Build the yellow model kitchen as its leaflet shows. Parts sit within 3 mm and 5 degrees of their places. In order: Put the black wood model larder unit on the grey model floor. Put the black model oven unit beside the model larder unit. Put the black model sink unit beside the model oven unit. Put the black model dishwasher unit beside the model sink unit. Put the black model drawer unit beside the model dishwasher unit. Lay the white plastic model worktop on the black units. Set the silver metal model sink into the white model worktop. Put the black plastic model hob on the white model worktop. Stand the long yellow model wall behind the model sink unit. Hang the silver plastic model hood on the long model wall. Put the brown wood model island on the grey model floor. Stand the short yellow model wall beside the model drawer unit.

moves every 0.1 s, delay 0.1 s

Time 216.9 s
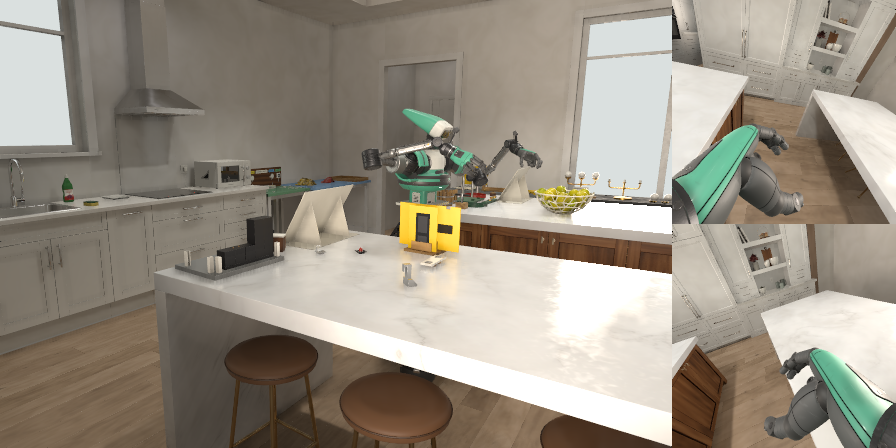C512 R670548792571565528536501407064t515507625i523586626m506586625r490540566l479539559e547539826 L770551895474566429406500534064t515493624i524414625m506414625r490460566l478460559e731575997

B549501513
B549502513
B548501513
B546501513
B544501512
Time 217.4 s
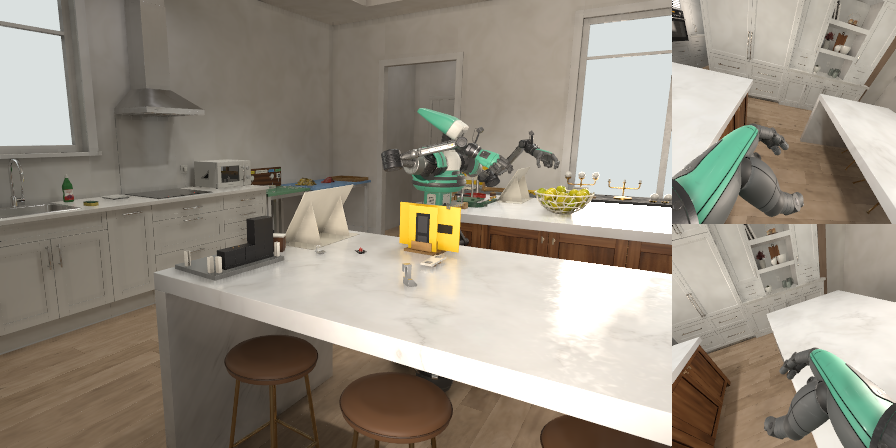C512 R696548776569565532541501409064t515507625i523586626m506586625r490540566l479539559e570539806 L791551884478566428404500529064t515493624i524414625m506414625r490460566l478460559e746575985

B542502511
B540501510
B537501510
B533501509
B529501508
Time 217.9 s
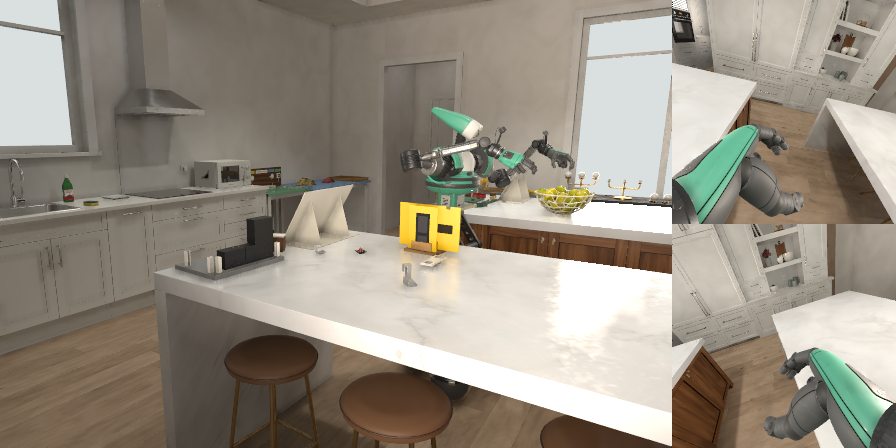C512 R714548766568565534544501410064t515507625i523586626m506586625r490540566l479539559e589539791 L805551877480566427403500526064t515493624i524414625m506414625r490460566l478460559e758575976

B525500507
B521500506
B516501504
B511501503
B506500502
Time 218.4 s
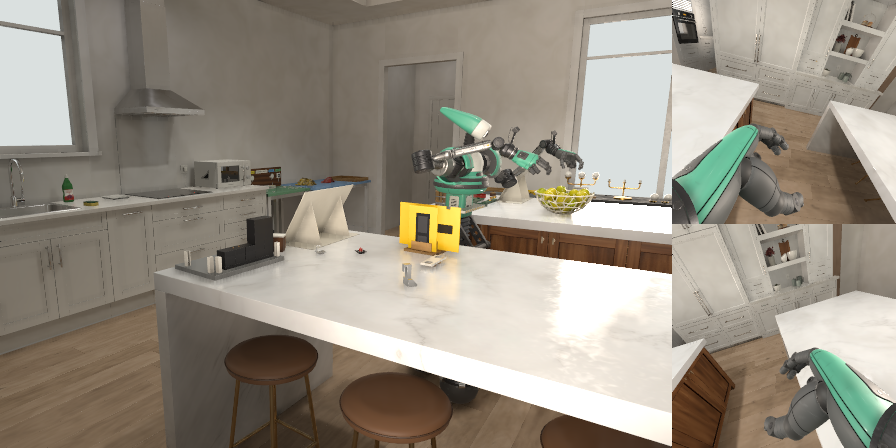C512 R725548761567565535545501411064t515507625i523586626m506586625r490540566l479539559e599539783 L813551874482566427403500524064t515493624i524414625m506414625r490460566l478460559e764575972

hold
hold
hold
hold
hold
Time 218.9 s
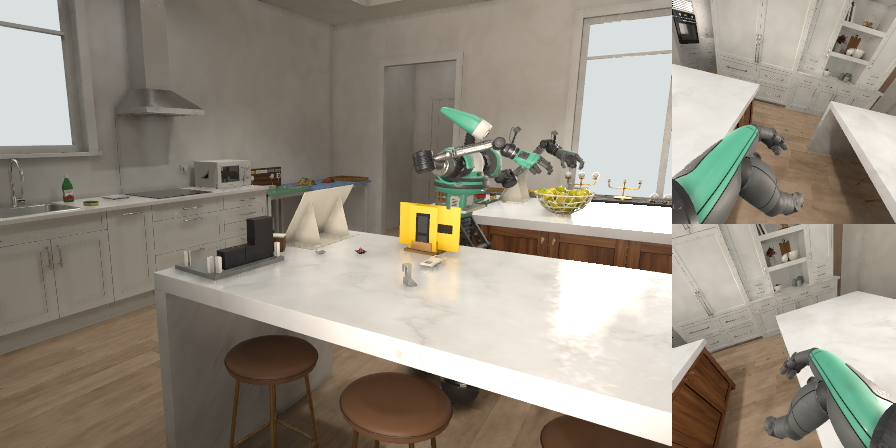C512 R724548761568565535545501411064t515507625i523586626m506586625r490540566l479539559e599539783 L813550874482566427403500524064t515493624i524414625m506414625r490460566l478460559e765575971

hold
hold
hold
hold
R488506495499499502500t500497500i500503500m500503500
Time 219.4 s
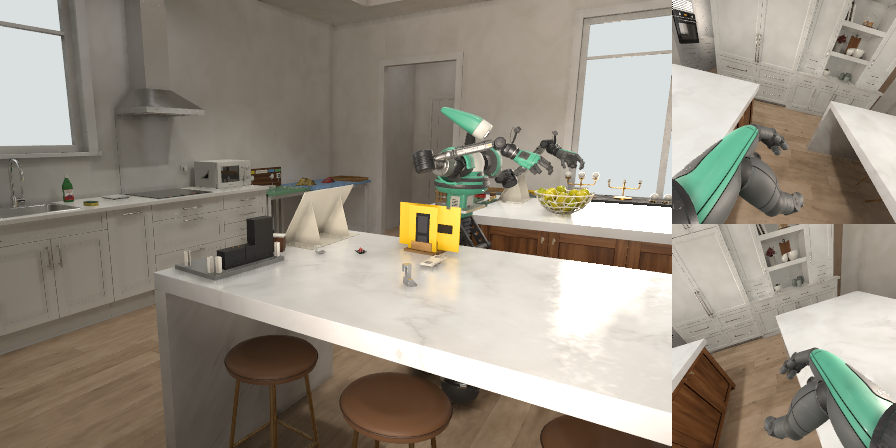C512 R724548761567565535545501411064t515507625i523586626m506586625r490540566l479539559e599539783 L813551874482566427403500524064t515493624i524414625m506414625r490460566l478460559e765575971

R476513490498497504500
R463520485497496505500
R457524483496495506500
R453526481496495507500
R453526480496494508500
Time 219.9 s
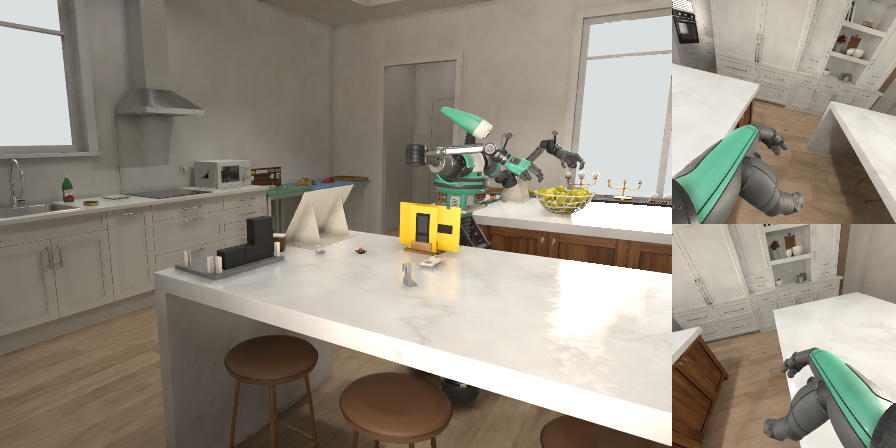C512 R707558754559572536552501414070t515505625i523589626m506589625r490540566l479539559e589532795 L813551874482566427403500524064t515493624i524414625m506414625r490460566l478460559e765575971

R453527480495494508500
R453528481495494508500
R453528481495494508500
R452527481495494508500
R453527482495494507500
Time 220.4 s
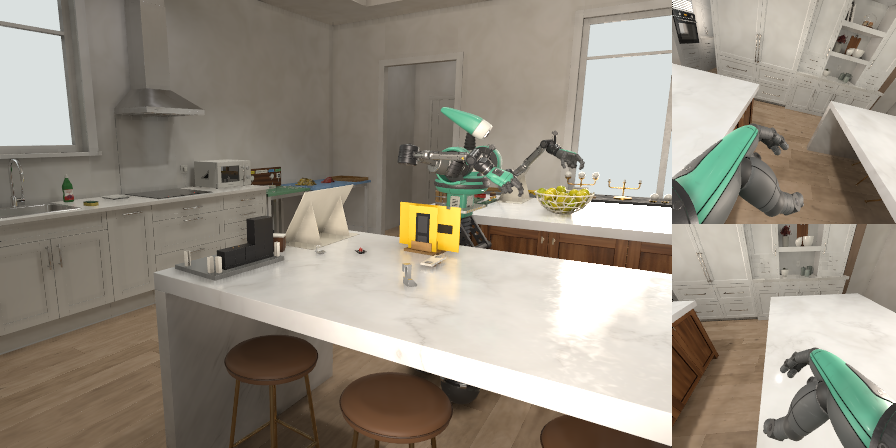C512 R680574743544583535561501421070t515505625i523589626m506589625r490540566l479539559e583534803 L813551874482566427403500524064t515493624i524414625m506414625r490460566l478460559e765575971

R453527482494494507500
R453527481494494507500
R453527481494495507500
R453527482495495507500
R453527482494494507500
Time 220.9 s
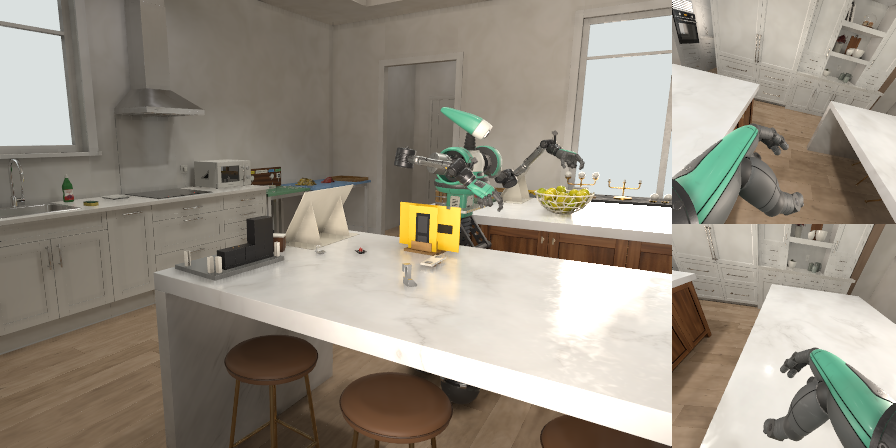C512 R658586734533589531568500426070t515505625i523589626m506589625r490540566l479539559e581537807 L813551874482566427403500524064t515493624i524414625m506414625r490460566l478460559e765575971

R453527482494494507500
R453527482494494507500
R453527482494494507500
R453527482494494507500
R453527482493495506500
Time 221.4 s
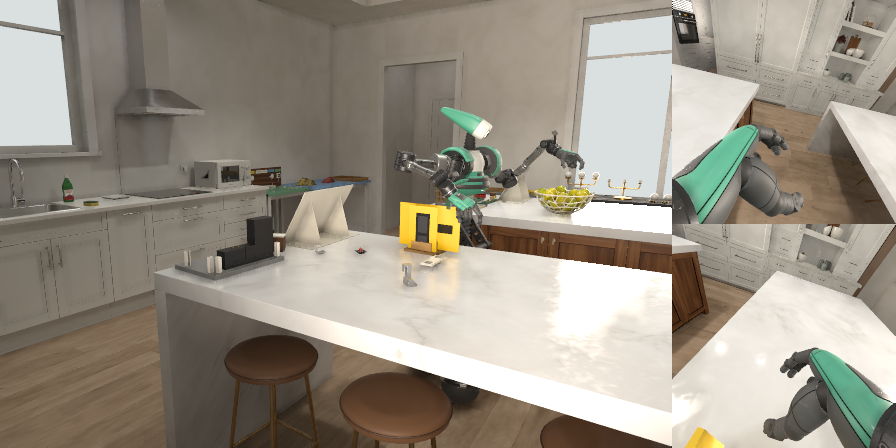C512 R634601724520595524575501434070t515505625i523589626m506589625r490540566l479539559e581541805 L813551874482566427403500524064t515493624i524414625m506414625r490460566l478460559e765575971

R453527482493495506500
R453527482493494506500
R454527483494494506500
R458525484494495506500
R463521486494496505500
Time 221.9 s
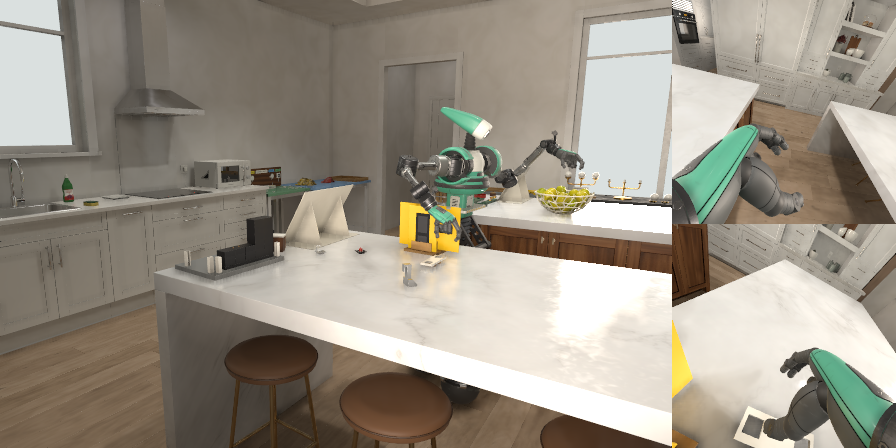C512 R608616713509599514581501442070t515505625i523589626m506589625r490540566l479539559e584547799 L813551874482566427403500524064t515493624i524414625m506414625r490460566l478460559e765575971

R470517489495496504500
R477512492496497503500
R487507495
hold
hold
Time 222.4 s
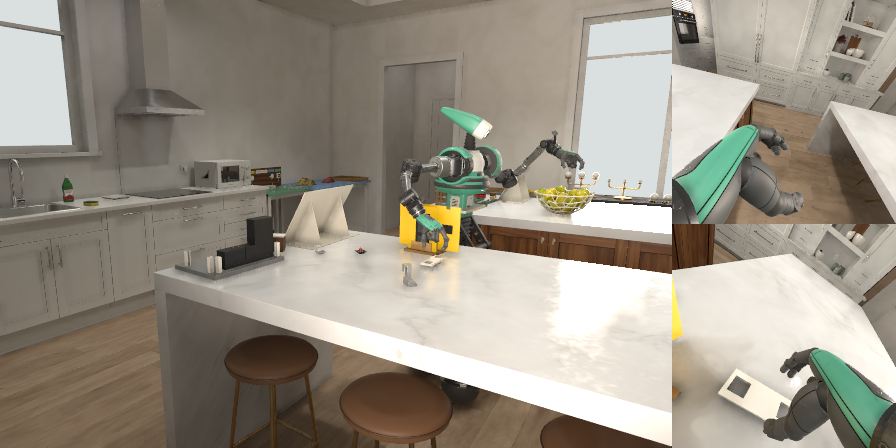C512 R600620710506599510583500445070t515505625i523589626m506589625r490540566l479539559e587550795 L813551874482566427403500524064t515493624i524414625m506414625r490460566l478460559e765575971

R500499500
hold
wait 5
R501500501
hold
hold
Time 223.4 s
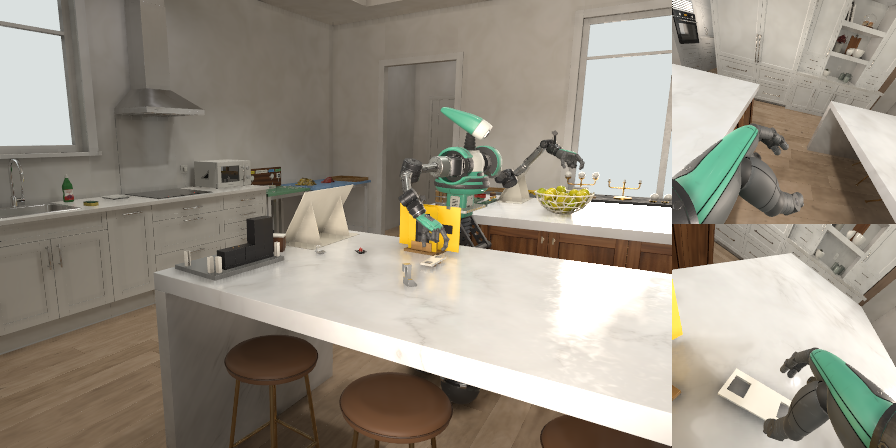C512 R600620710506599510583501445070t515505625i523589626m506589625r490540566l479539559e587550795 L813551874482566427403500524064t515493624i524414625m506414625r490460566l478460559e765575971

hold
R501513501
R502526502
R502530502
R501525501
R501520502e503509496
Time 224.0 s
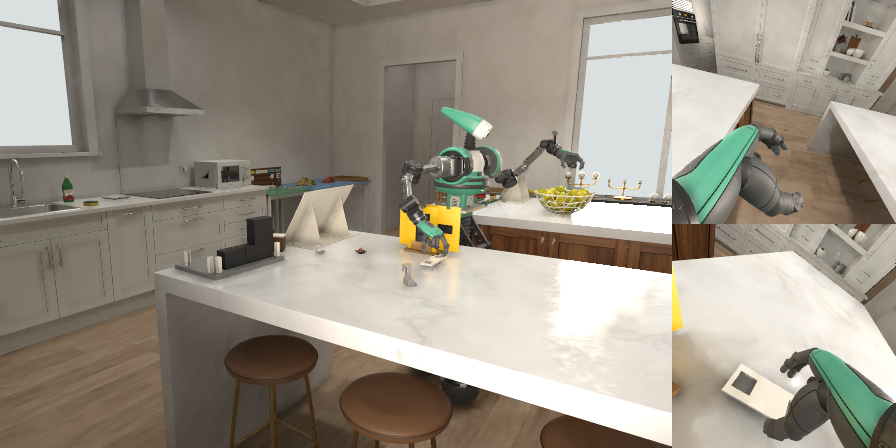C512 R601629711506599510583500445070t515505625i523589626m506589625r490540566l479539559e588553793 L813551874482566427403500524064t515493624i524414625m506414625r490460566l478460559e765575971

R501516502e502509498
R501509501
hold
hold
hold
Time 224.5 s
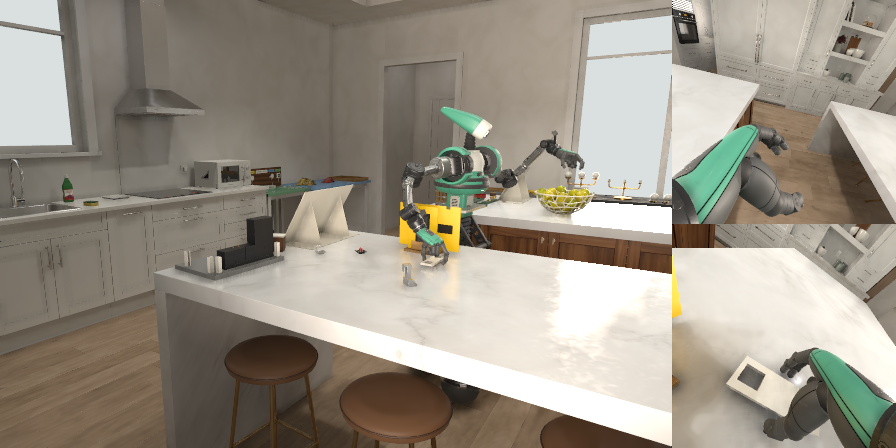C512 R601635711506599510583500445070t515505625i523589626m506589625r490540566l479539559e589555793 L813551874482566427403500524064t515493624i524414625m506414625r490460566l478460559e764575971

Rt500505500i500497500m500495500
R499499500
Ri500497500m500495500
Rt500504500i500497500m500495500
Rt500504500i500496500m500495500
Rt500504500m500495500
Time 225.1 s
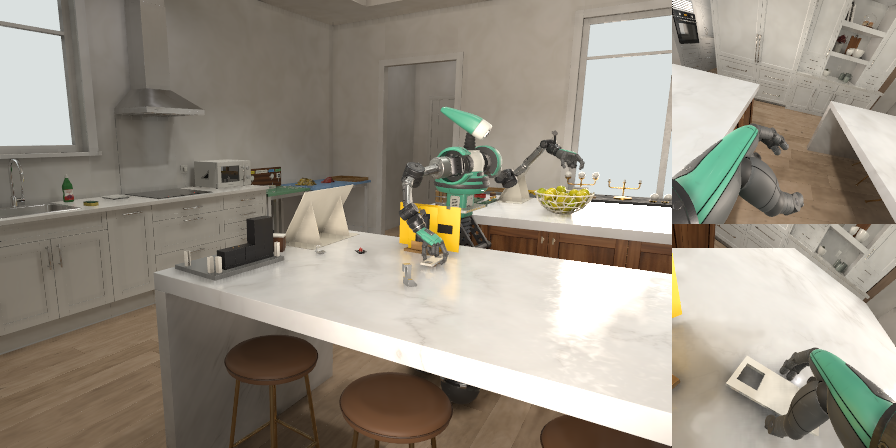C512 R601635711506599510583500445058t515510625i523585626m506582625r490540566l479539559e589555793 L813551874482566427403500524064t515493624i524414625m506414625r490460566l478460559e764575971

Rt500504500i500496500m500495500
Rt500504500i500496500m500495500
Rt500504500i500496500m500495500
Rt500499500i500495500m500500499
Ri500495500
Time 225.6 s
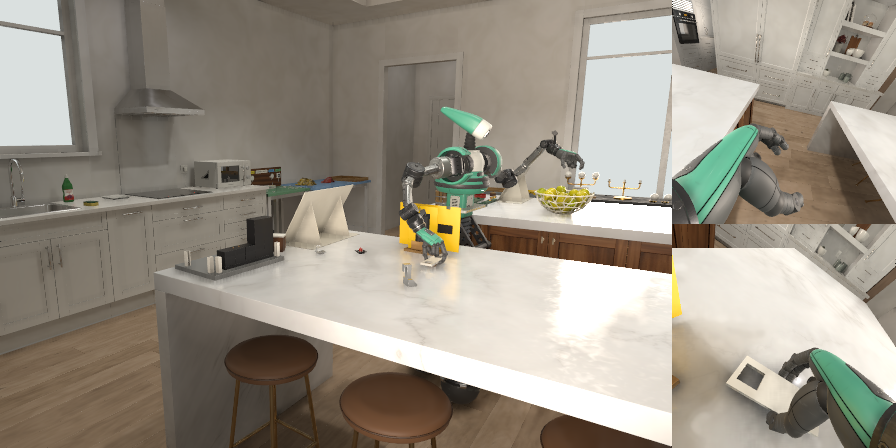C512 R601635711506599510583500445049t515514625i523578626m506576626r490540566l479539559e589555793 L813551874482566427403500524064t515493624i524414625m506414625r490460566l478460559e764575971

Ri500494500
Rt500501500i500499500
Rt500508499i500498499m500497500r500500499
Rt501514499i500496499m500495500r500500497l500500498
Rt501516498i500493499m500494499l501500497
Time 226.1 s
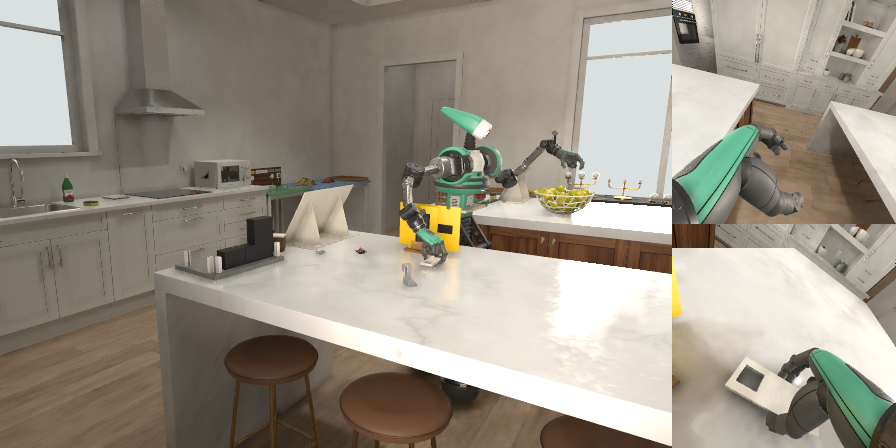C512 R601635711506599510583500445047t515514624i523576626m506576625r490540565l479539559e589555793 L813551874482566427403500524064t515493624i524414625m506414625r490460566l478460559e764575971

Rt501514498i499492499r500500497
Rt501515497i499490498m500492498r500500497l501501497
Rt501515498r500500497
Rr500500497l500500498
Ri499491499r500500497l500500498
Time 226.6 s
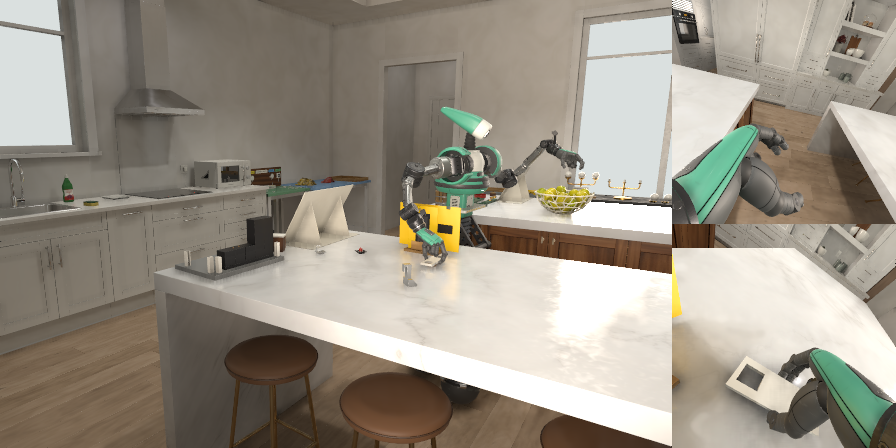C512 R601635711506599510583500445045t515515624i524575625m507575625r490540560l479540554e589555793 L813551874482566427403500524064t515493624i524414625m506414625r490460566l478460559e764575971

hold
hold
Rr500501498l500501498
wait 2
R500487501r499502499l500501499
R500473501
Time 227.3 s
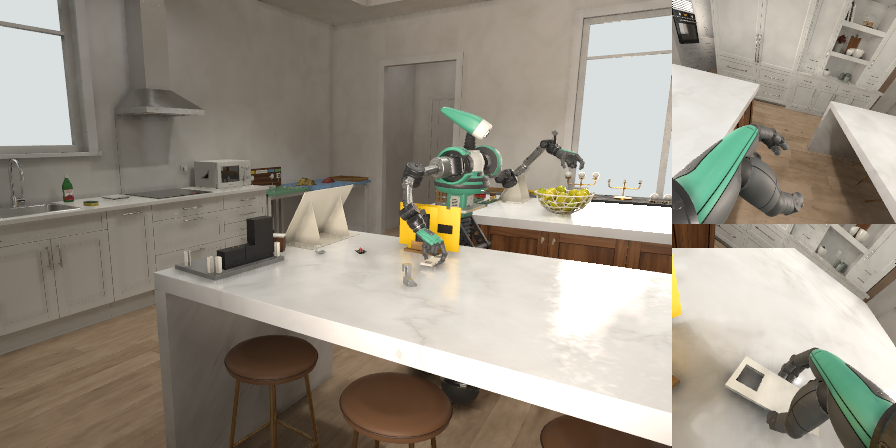C512 R601632711506599510583500445045t515515624i524575626m507575625r490542556l478541551e588555793 L813551874482566427403500524064t515493624i524414625m506414625r490460566l478460559e765575971

R500459501
R501451501
R500447501
R500446501
R501446501
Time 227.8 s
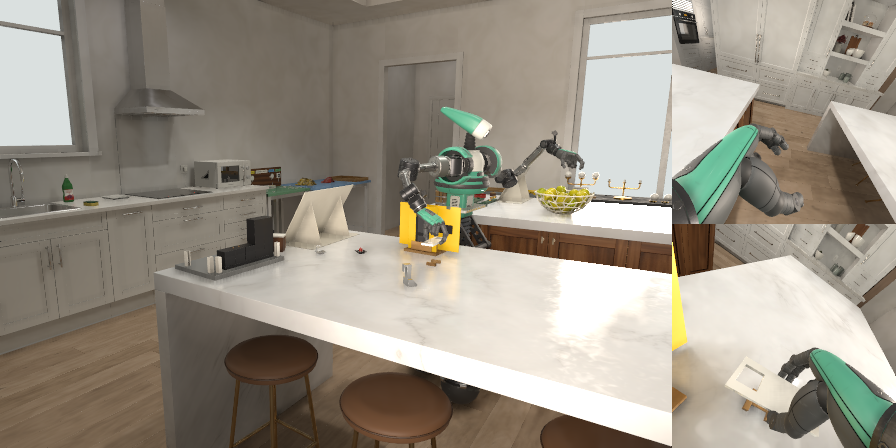C512 R601609712505599509583501445045t515515624i524575626m507575625r490542556l478542551e584548799 L813551874482566427403500524064t515493624i524414625m506414625r490460566l478460559e764575971

R501446501
R501446502
R501446502
R501447502
R501447501
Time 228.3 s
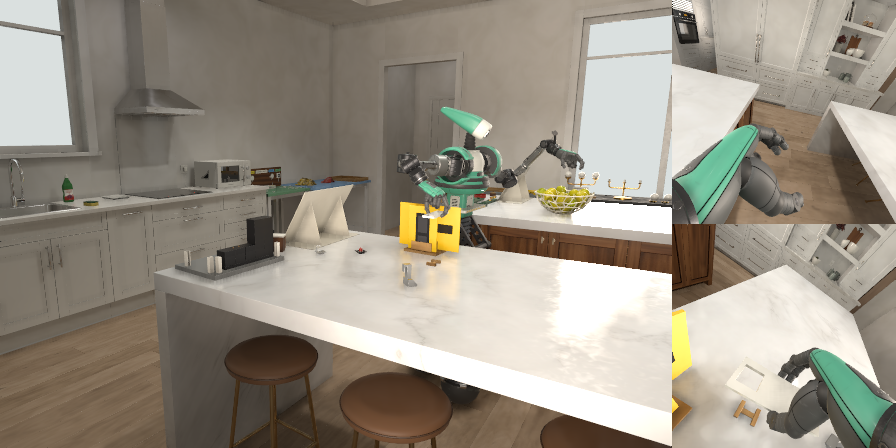C512 R601579713505599509583501444045t515515624i524575626m507575625r490542556l478542551e583542801 L813551874482566427403500524064t515493624i524414625m506414625r490460566l478460559e764575971

R502446502
R503447505
R506451513
R510456523
R516469535
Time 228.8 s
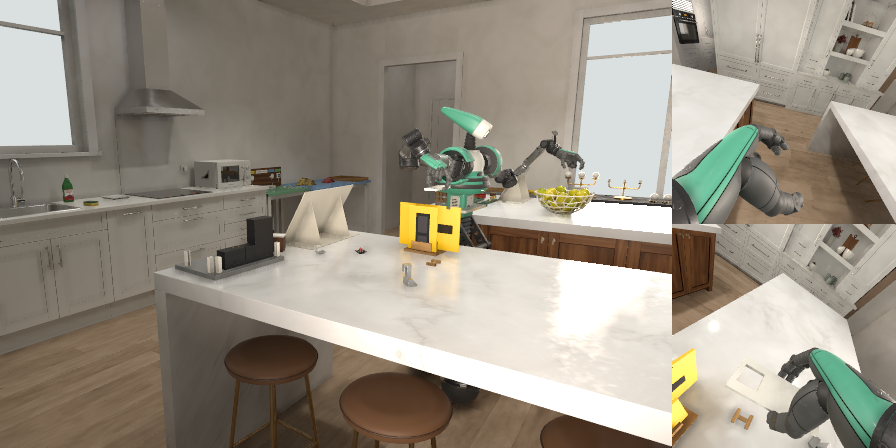C512 R604556717505599509583501444045t515515624i524575626m507575625r490542556l478542551e583536802 L813551874482566427403500524064t515493624i524414625m506414625r490460566l478460559e764575971

R519483543
R519494543t502516498r500501500
R517499537
R515501530
R512501522
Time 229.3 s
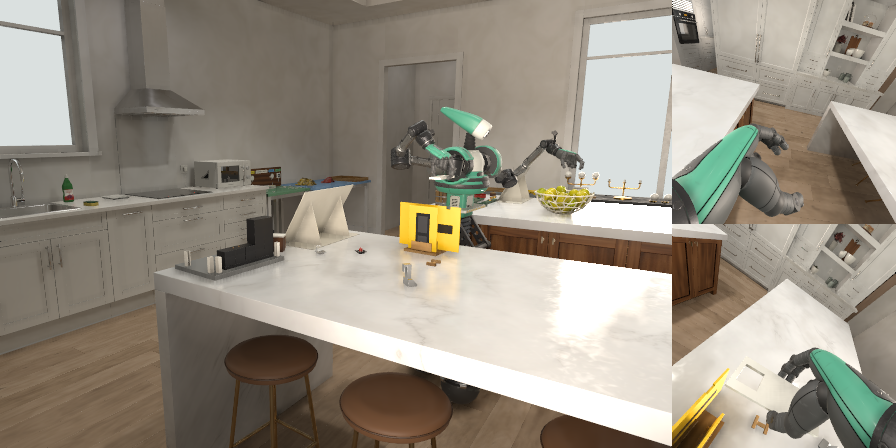C512 R612552737504600509583502444045t516515624i524575626m507575625r490543556l478542551e576537818 L813551874482566427403500524064t515493624i524414625m506414625r490460566l478460559e764575971

R507500513
hold
hold
hold
B498500500
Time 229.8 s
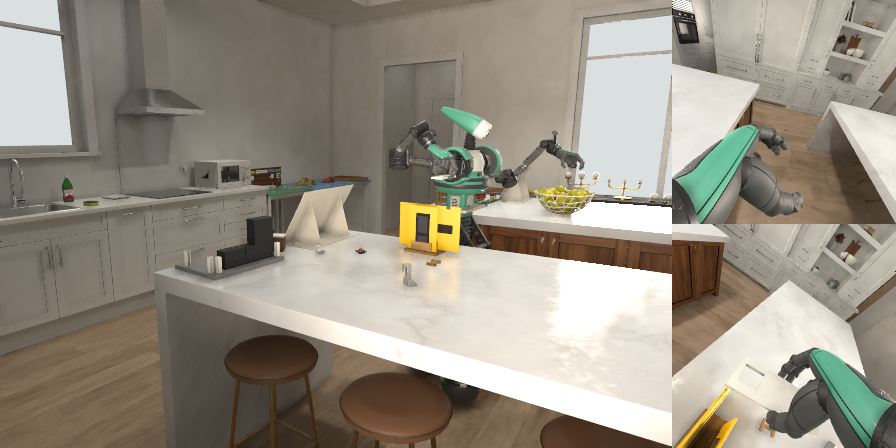C512 R614552740504599509583501444045t516515624i524575626m507575625r490543556l478542551e575538821 L813551874482566427403500524064t515493624i524414625m506414625r490460566l478460559e765575971

B490500501
B479501503
B467502505
B456502506
B447502507
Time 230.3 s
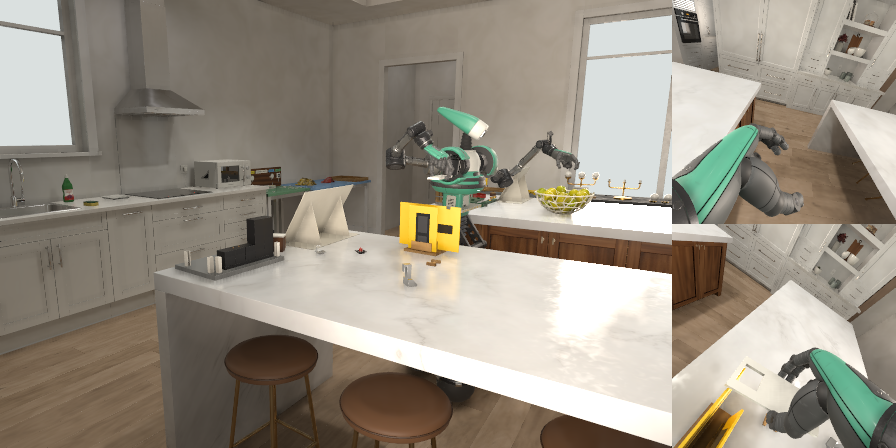C512 R607552747504599510584502445045t516515624i524575626m507575625r490543556l478542551e567538828 L805551883482566427403499523064t515493624i524414625m506414625r490460566l478460559e754575980

R496499503 B440502508
B435503509
B431503510
B429503510
B429503510
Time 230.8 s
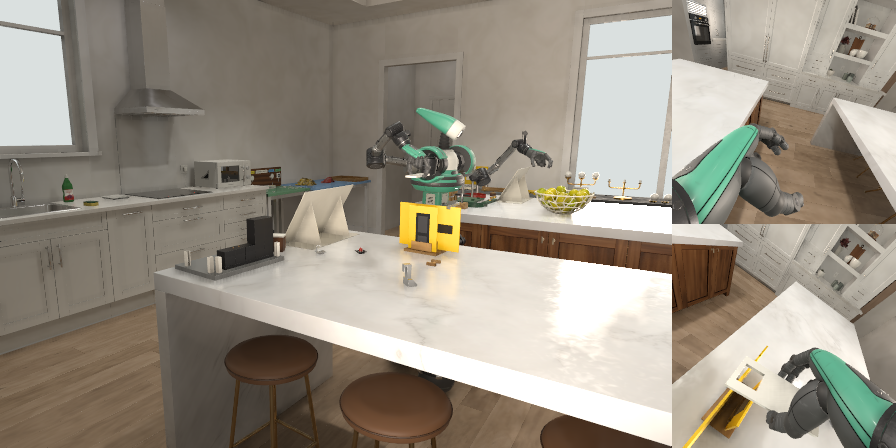C512 R585552767504599510585502448045t516515624i524575626m507575625r490543556l478542551e543538846 L779551909485566426402500520064t515493624i524414625m506414625r490460566l478460559e726575999

B432503509
B436502509
B443502508
B451502507
B461502506
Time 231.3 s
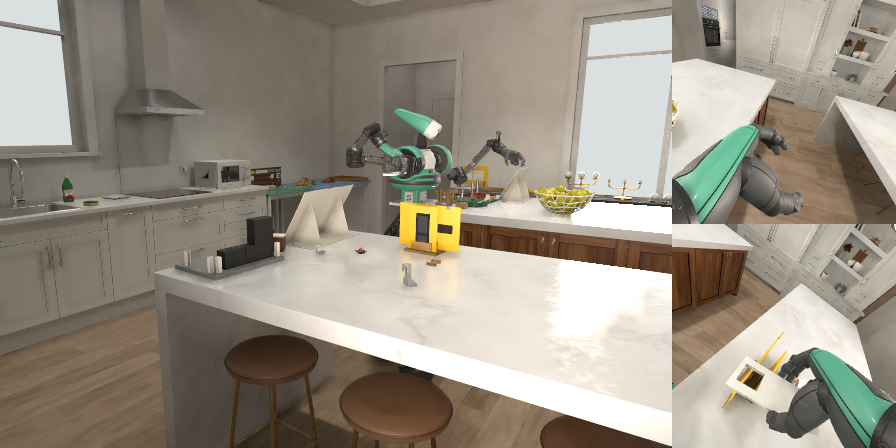C512 R563552786504599509587501451045t516515624i524575626m507575625r490543556l478542551e520538862 L751550934488566426401500516064t515493624i524414625m506414625r490460566l478460559e698575999

B471501504
B482501502
B491501501
B492501501
B483501502
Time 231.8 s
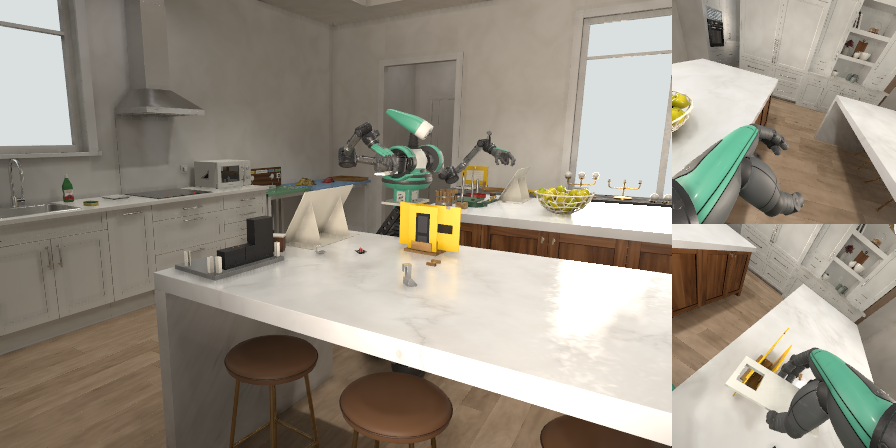C512 R559552789504599510587502451045t516515624i524575626m507575625r490543556l478542551e514538867 L747551939488566426401500516064t515493624i524414625m506414625r490460566l478460559e690575999

B470502504
B458504506
B448505507
B440506507
B435506508
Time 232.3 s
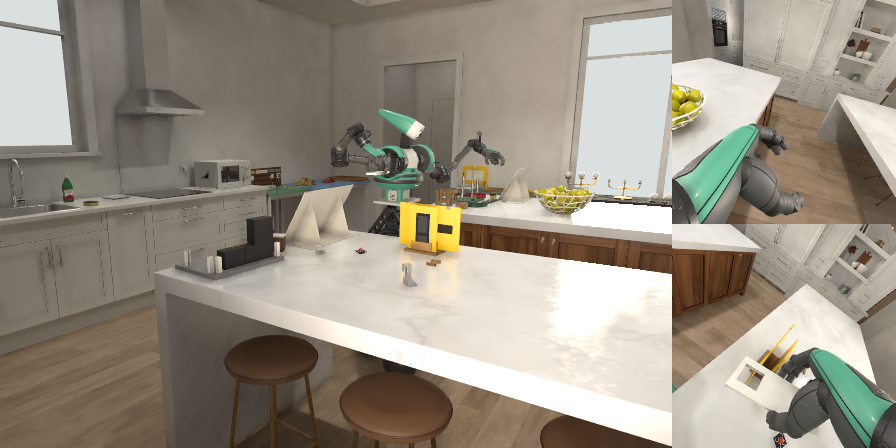C512 R542552804504599510588501453045t516515624i524575626m507575625r490543556l478542551e498538878 L726550958490566425401500514064t515493624i524414625m506414625r490460566l478460559e671575999

B432506508
B431506509
B431506509
B433506509
B437506508
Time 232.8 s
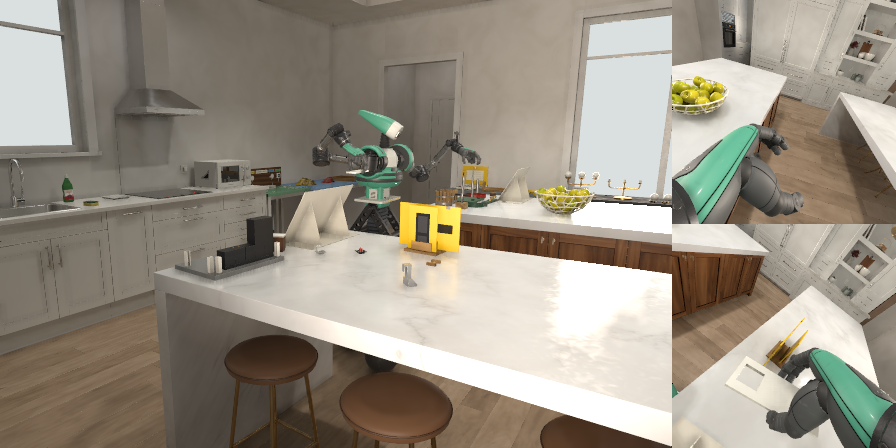C512 R521552822503599510590501456045t516515624i524575626m507575625r490543556l478542551e472538896 L701551980492566425401500511064t515493624i524414625m506414625r490460566l478460559e640575999

B444505507
B453504506
B463503505
B473503503
B485502502
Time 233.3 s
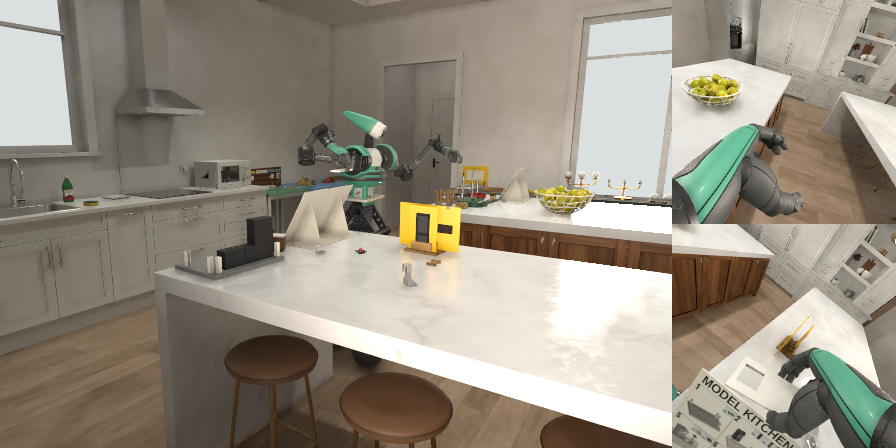C512 R505552834503599510591501458045t516515624i524575626m507575625r490543556l478542551e455538908 L682550997494566425400500509064t515493624i524414625m506414625r490460566l478460559e619575999

B492501501
B489500502
B477500503
B463501505
Rt500516498 B451502506
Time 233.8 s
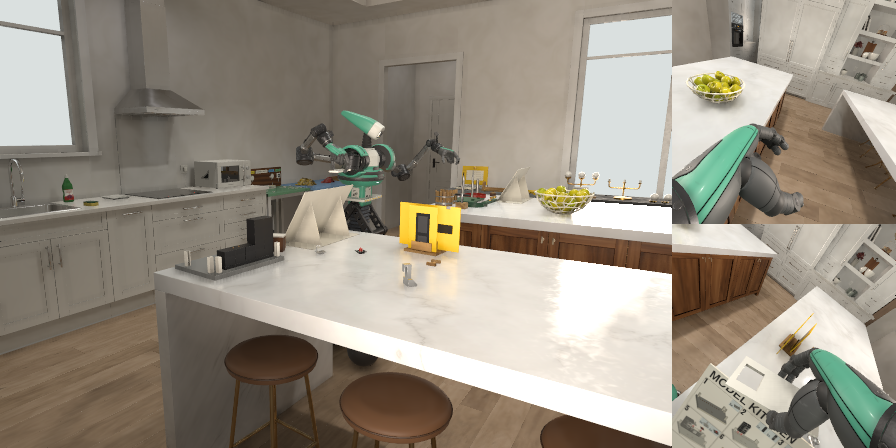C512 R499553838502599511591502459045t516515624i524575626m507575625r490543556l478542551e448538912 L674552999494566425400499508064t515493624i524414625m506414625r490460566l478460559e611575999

B442502507
B436501509
B433501510
B432501510
B433501509
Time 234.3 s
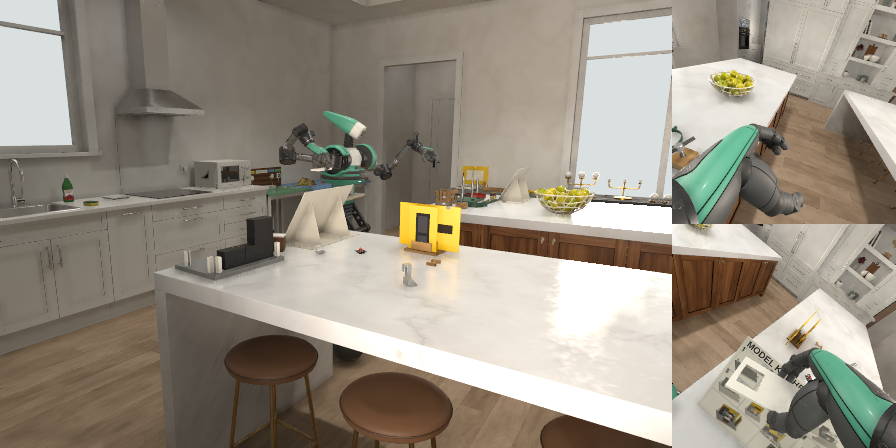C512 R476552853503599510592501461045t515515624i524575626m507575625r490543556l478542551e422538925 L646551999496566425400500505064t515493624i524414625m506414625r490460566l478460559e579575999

B437501508
B443502507
B453502506
B463501505
B476500504
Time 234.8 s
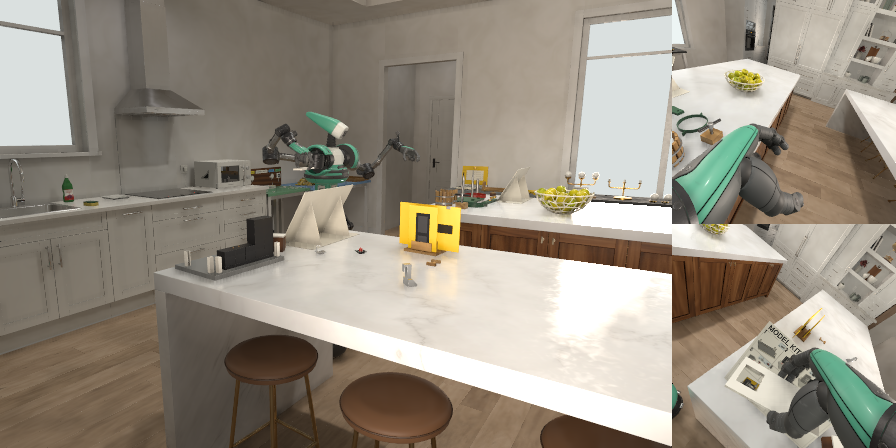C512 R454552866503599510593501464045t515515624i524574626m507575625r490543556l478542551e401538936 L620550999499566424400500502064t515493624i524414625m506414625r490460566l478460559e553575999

B489500502
B496498501
B494493501
B487487503
B481482504
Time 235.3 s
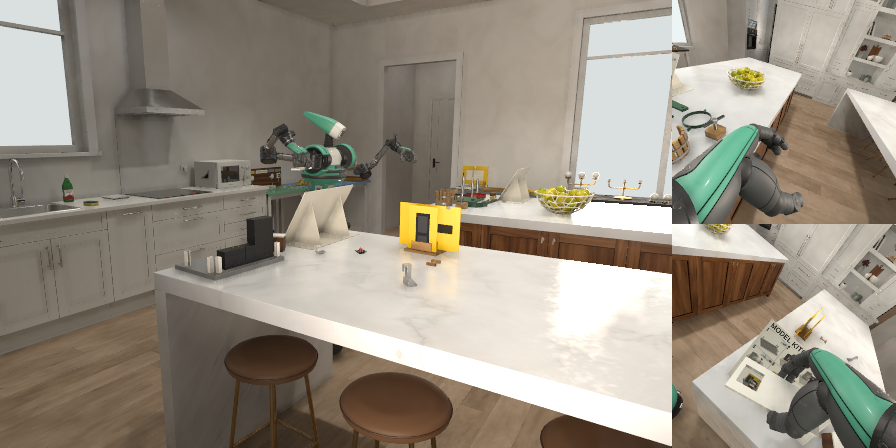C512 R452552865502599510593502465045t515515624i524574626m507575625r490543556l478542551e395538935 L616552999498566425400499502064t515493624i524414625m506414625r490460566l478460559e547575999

B476478505
B471474505
B468471506
B467468507
Rt502516498i499492499m499492498 B466467507
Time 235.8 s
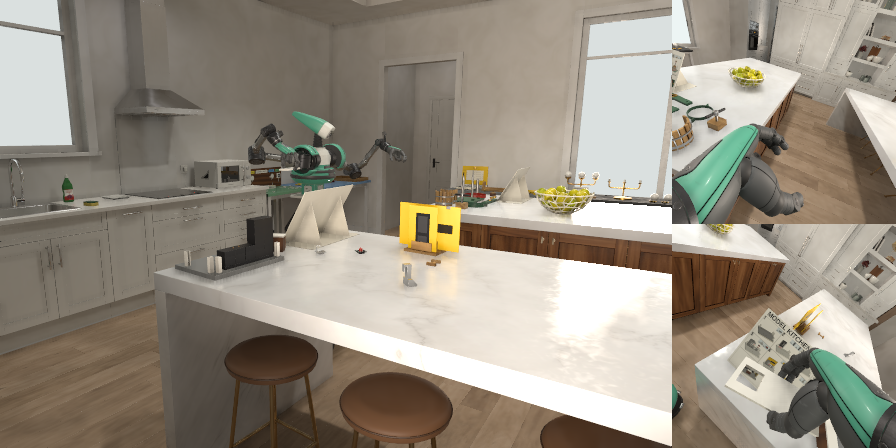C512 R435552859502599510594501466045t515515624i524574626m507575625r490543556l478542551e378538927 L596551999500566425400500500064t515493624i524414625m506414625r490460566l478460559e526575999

B465467507
B465467507
B467468507
B469471506
B473475505
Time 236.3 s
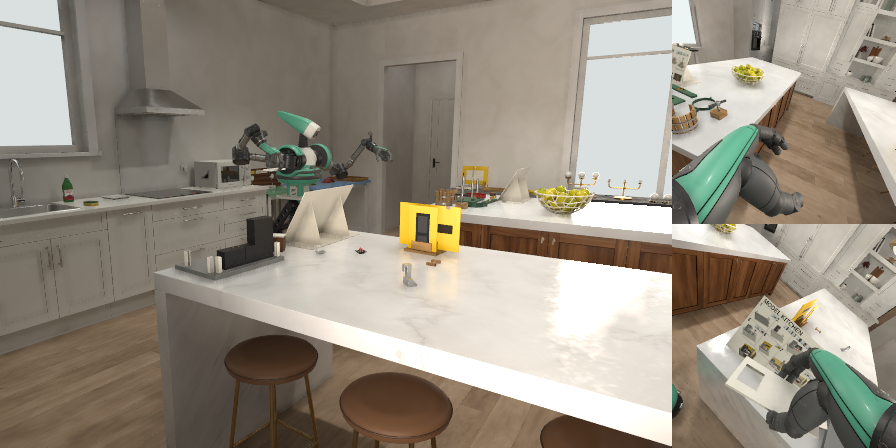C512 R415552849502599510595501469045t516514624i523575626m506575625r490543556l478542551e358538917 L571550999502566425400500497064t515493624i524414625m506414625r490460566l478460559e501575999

B477479505
B483483504
B488488503
B494494501
B497497501
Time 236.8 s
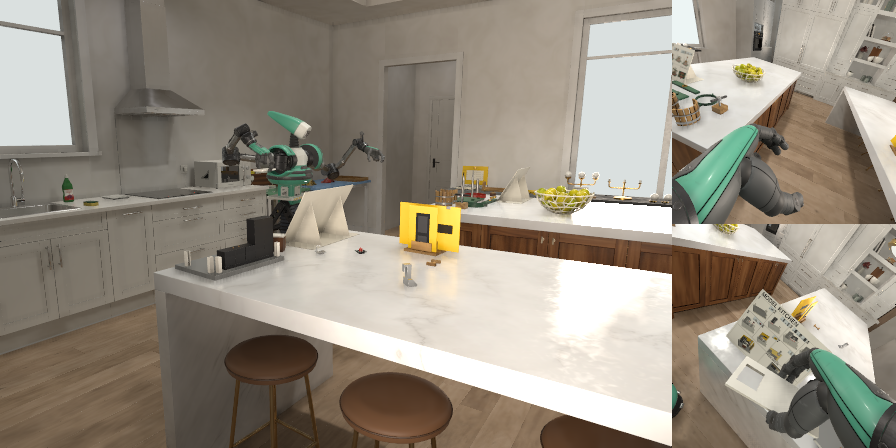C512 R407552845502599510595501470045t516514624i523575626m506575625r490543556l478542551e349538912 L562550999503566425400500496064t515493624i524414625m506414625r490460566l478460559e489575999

B498494501
B497488502
B495481504
Rt500516498 B493475506
B491469507
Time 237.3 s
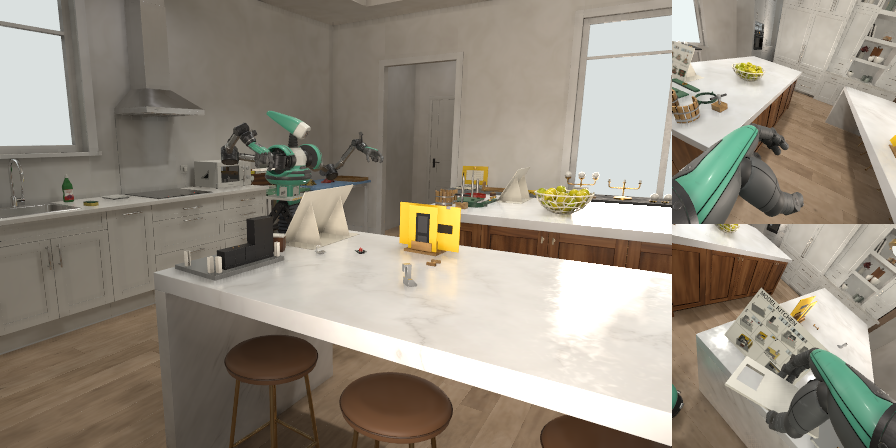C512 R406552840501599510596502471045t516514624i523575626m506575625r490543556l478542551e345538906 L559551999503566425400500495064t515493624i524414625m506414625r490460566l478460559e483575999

B490465507
B489461508
B489458510
B488455511
B487453511
